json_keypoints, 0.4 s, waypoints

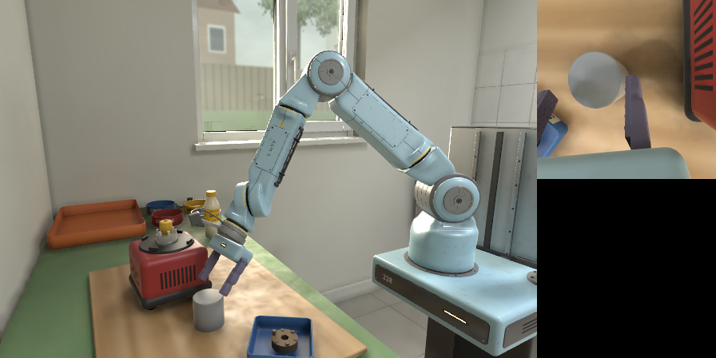R 625 -131 951, 65 16 -74, 25 -97 0, 72. Base. Camera 787 510 1277, -43 -88 -18, -90 44 -1
{"arm": {"points": [546.6, -151.2, 1040.1, 613.5, -87.0, 951.2, 636.2, -175.9, 951.4]}, "base": [0.0, 0.0, 0.000]}

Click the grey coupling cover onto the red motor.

{"arm": {"points": [568.2, -140.8, 985.4, 634.7, -75.2, 897.2, 658.3, -163.9, 896.8]}}
